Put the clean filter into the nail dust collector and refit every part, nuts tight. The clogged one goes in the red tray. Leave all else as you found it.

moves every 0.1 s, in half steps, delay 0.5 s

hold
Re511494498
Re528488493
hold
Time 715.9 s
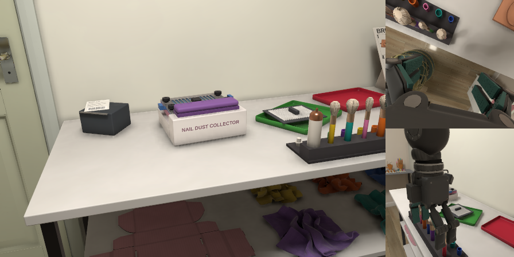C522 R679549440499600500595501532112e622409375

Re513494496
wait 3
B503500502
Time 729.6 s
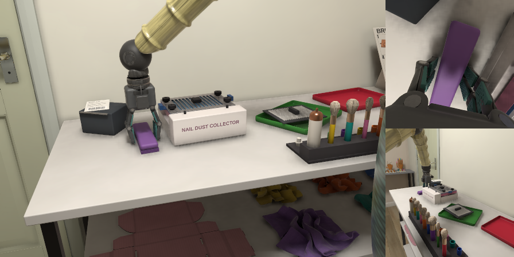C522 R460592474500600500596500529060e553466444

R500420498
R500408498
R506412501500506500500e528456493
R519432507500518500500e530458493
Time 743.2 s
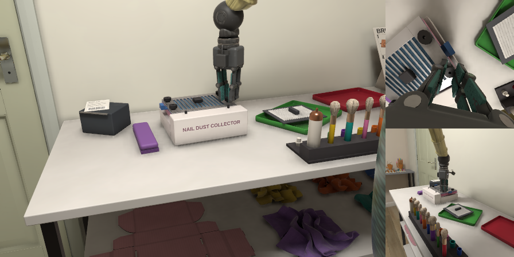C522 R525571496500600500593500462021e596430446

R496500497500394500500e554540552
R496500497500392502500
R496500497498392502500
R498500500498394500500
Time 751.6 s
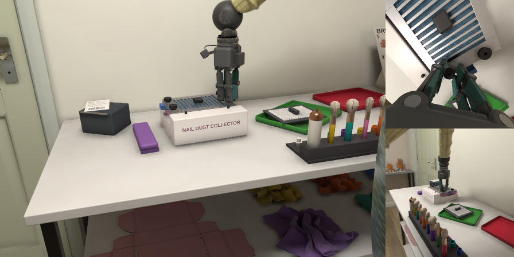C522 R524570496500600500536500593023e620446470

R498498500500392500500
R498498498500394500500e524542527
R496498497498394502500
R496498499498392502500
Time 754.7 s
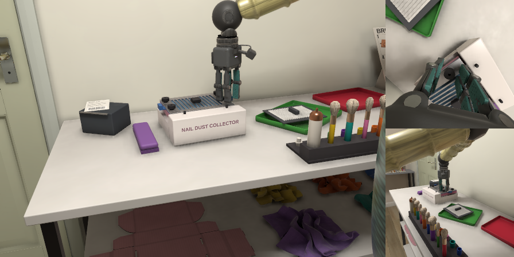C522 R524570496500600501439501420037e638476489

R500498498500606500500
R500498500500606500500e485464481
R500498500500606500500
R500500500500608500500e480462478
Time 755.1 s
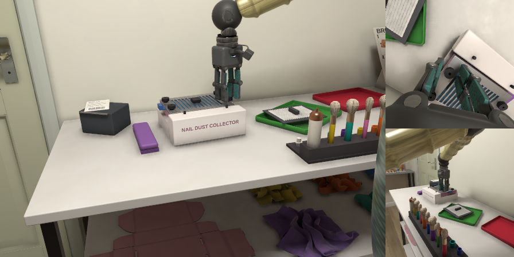C522 R524569496500600500410500457037e636471487

R500498500500608500500
R500498498500606498500e476460473
R500498500500606498500
R500500500500606500500e469458468
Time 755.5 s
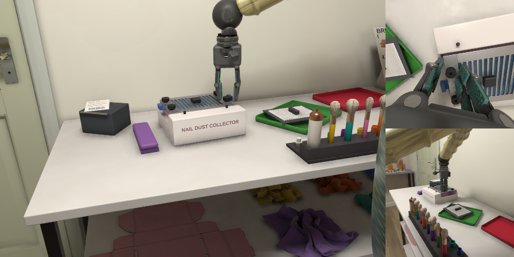C522 R524569496500600500410500544037e633462483

R500498500500606500500e469456466
R502500498500608500500e464458463
R500500500500608498500
R500498500500606498500e457458456
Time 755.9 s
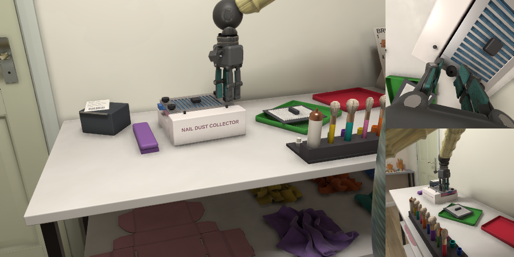C522 R524569496500600500462500592037e627454477

R500498500502606500500
R500500498502606500500e452462453
R500498500500606500500
R500500500500606500500
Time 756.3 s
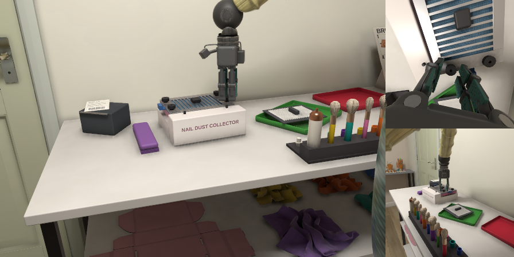C522 R524570496500600499542501591037e619444468

R500498500500606500500e443470443
R500498498500606500500
R500498500500606500500e441480445
R500500500500606500500
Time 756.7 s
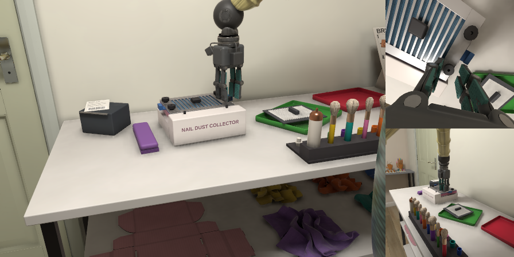C522 R524570496500600500595500532037e609435458

R500500500500606500500e439488444
R500502498500606500500
R502502500500606500500e437498444
R500500500500596498500
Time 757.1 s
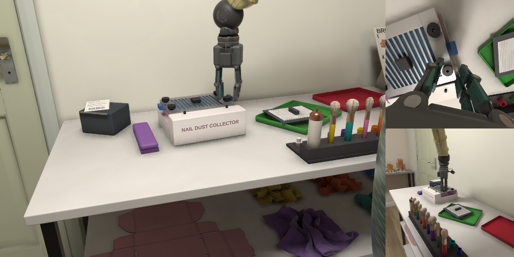C522 R525570496500600500588500453037e596430445

R500500500500582500500e451504455
R500502498500554500500
hold
hold
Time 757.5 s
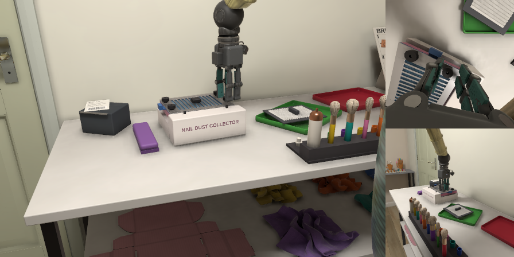C522 R525570496499600500526500403037e582428433

hold
R494500501500500500493
R489502504500500500481
R491502503
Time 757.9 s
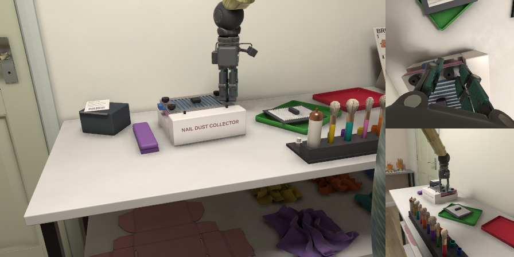C522 R525570496500600500474500403037e575429426

R496502501
hold
R498502502502494500500
R498502500502468500500e521496520
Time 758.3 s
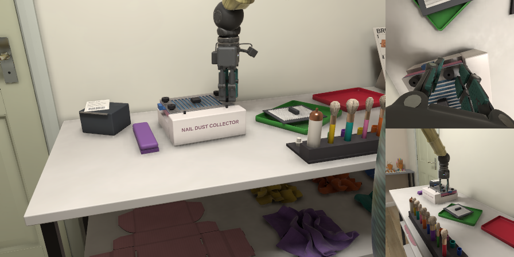C522 R524570496500600500474500403026e574429426

R498502500500438500500
R498502500500414500500
R498502500500398502500e563502558
R500502500498392502500
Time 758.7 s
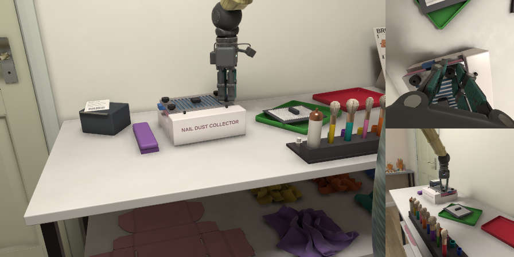C522 R524571496500600500476500403022e574429426

R500500500498392500500e568510565
R500500498500392500500
R498500498500392500500
R500500498498392500500e562524560
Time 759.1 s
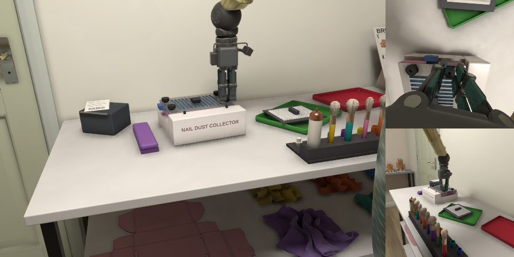C522 R523570496500600501535500406022e584429436

R500500498498392500500
R500500498498394500500e562532560
R500500498500394500500
R502500498500394500500e556538553
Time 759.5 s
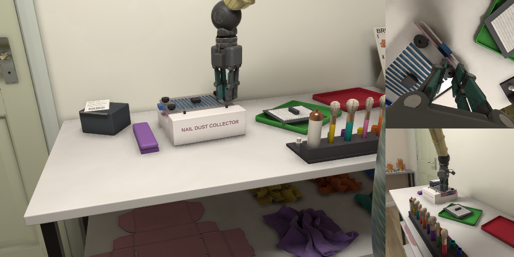C522 R523570496500600501593500462022e597431448

R503500496498394500500
R502500498498394498500e548544549
R502500498500394500500
R502500498500394500500
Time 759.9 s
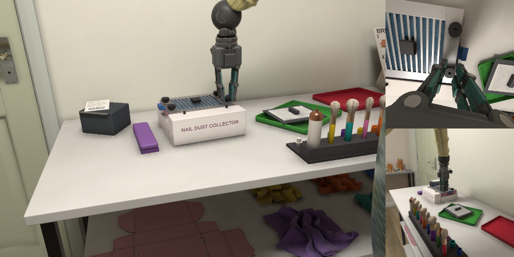C522 R523570496500600500591500542022e610438461

R502500498500394500500e536546537
R500500498500394500500
R502500498500392500500e531546534
R502498498500392498500
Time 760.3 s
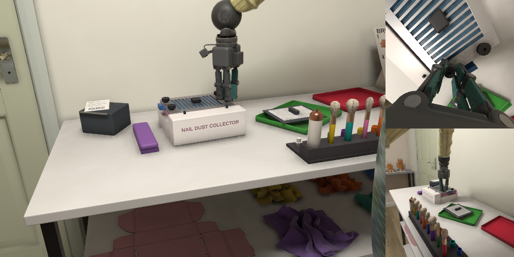C522 R523570496500600500541500591022e621447471

R500500500500394498500e524542527
R500500500498394500500
R500500500498394500500
R500498498500394500500e519536520
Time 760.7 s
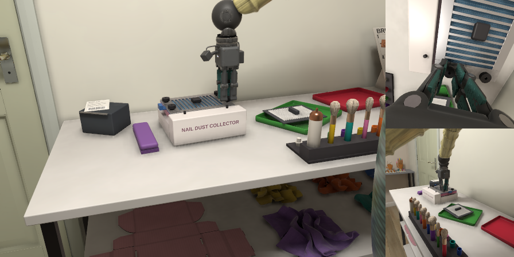C522 R523570496499600500462500592022e629457479

R500500498500394500500
R500500500500394500500e517536517
R500500500500398502500
R500500498500408500500
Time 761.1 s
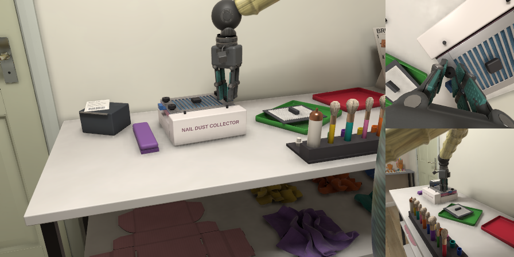C522 R524570496500600500403500526022e633465484

R500498498500422500500e508522510
R498498498500454500500
R498500500500484500500
hold
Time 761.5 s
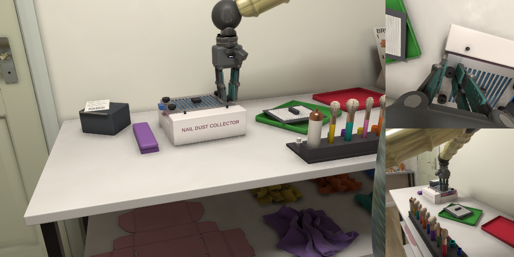C522 R524569496500600500410500457022e637473488

hold
hold
R500488498
R500476498498506500500
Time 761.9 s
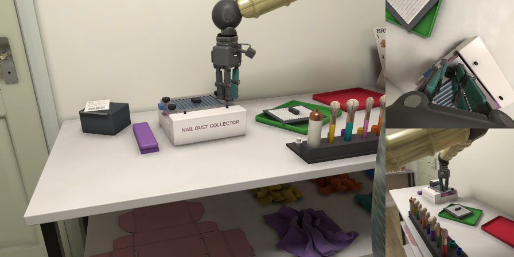C522 R524569496500600500439500421022e638476489

R499474492500536500500
R499480486500568500500e498472487
R499488484500586500500e494470487
R499494482500594500500e491466484
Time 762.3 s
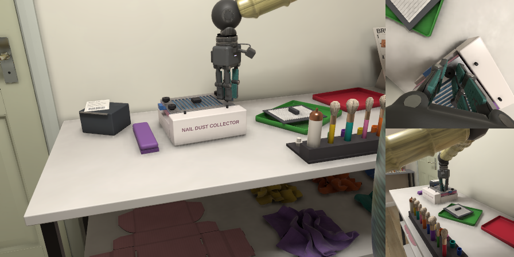C522 R524568496500600501439501421022e638475489

R499500482500596500500e487462481
R500500480500598500500e485462479
R499500482500598498500e483460479
R499500482500598498500e482460476
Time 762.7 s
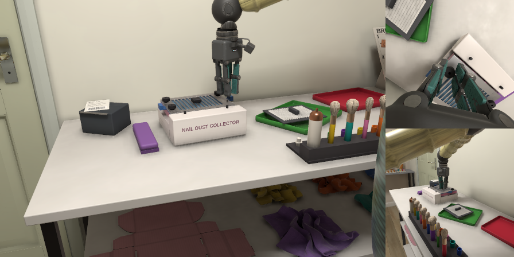C522 R524564494500600500416500447022e638470486

R499500482500598500500e480458474
R500500480500598500500e479454470
R500498480500598500500e475452467
R499498482500598500500e474454465
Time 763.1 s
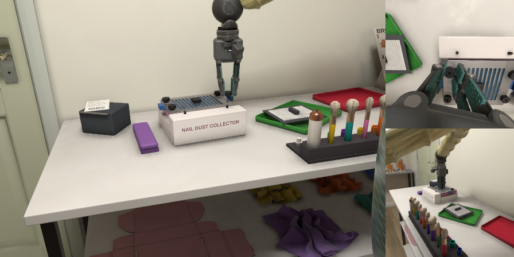C522 R524564490500600500402500518022e634461482

R499500482500598500500e470454462
R501500482500598500500e467452460
R501500482500598498500e463450455
R499500482500598498500e460452450
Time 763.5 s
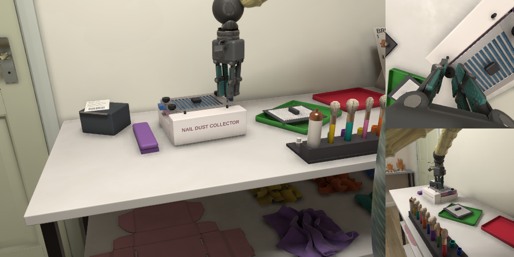C522 R524564486500600500440500580022e629451475

R499500482500598500500e459454446
R500500480500598500500e455454443
R500502480500596500500e450456440
R499508484500592500500e447464442
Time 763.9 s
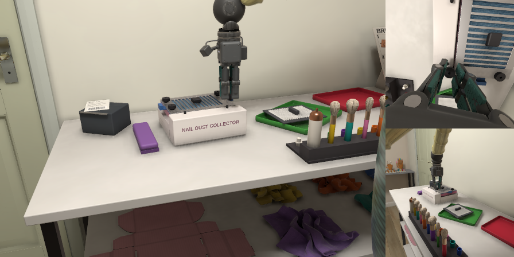C522 R524565482500600500511500599022e622440466

R500518488500564500500e456482462
R501526494500532500500e468498484
R500526498500514500500e480506498
R500518498e489508504
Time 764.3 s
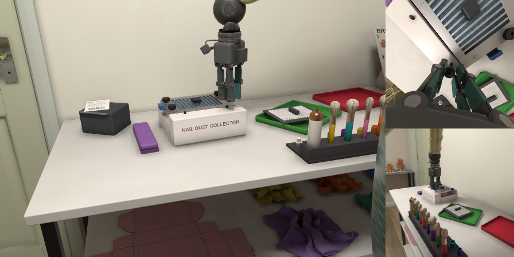C522 R524565477500600500576500565022e612430454

Re495504503
R500504500
hold
hold
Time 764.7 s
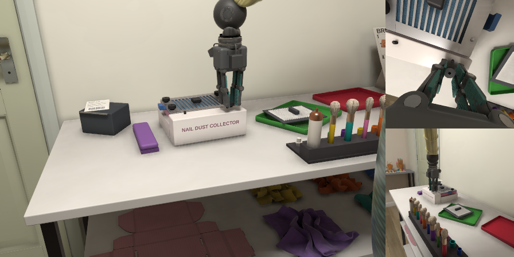C522 R524570475500600500596500529022e605428449

R500500500500500500500
hold
hold
hold
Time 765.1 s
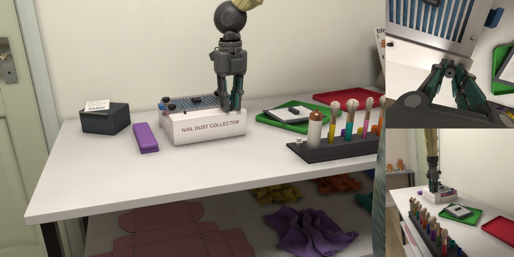C522 R524571475500600500596500528022e605429449

R500500500500500500511
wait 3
R498496500
R498486500500498500500
R496474501500504500500
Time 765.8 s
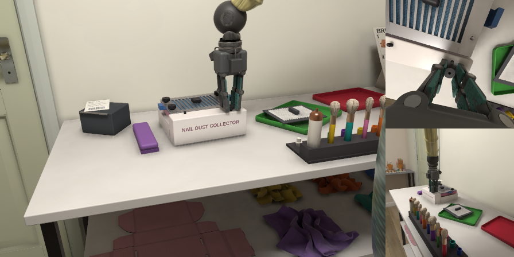C522 R524571475500600500596500528030e605429449

R487466506500516500500
R471468513500536500509
R453482526500564500500e445498468
R437494535500584498500e421508466
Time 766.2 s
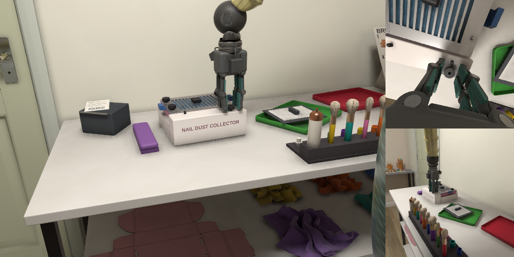C522 R524570475500600500596500528033e605428449

R430500538500592498500e411516464
R430500538502596500500e410520460
R430500538502596500500e410526460
R430500538502596500500e411532462
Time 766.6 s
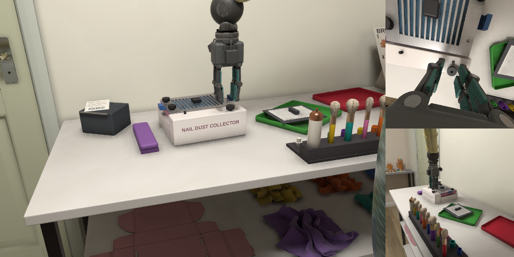C522 R519564478500600500600501508038e600426444

R430500540502596502500
R430500538502592502500
R435500535502588500500e437546487
R437502533502584500500e455548504
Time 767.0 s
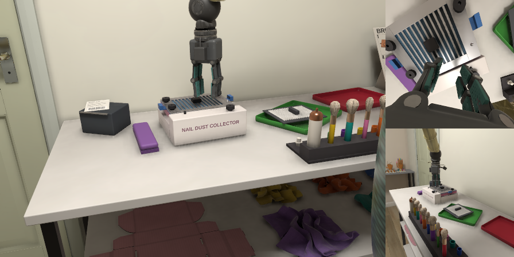C522 R504563486501600499581499441042e580431436

R441502536502582500500e467548516
R446504531502578500500e475548526
R462512520502554502500e484536520
R482518511500528502500
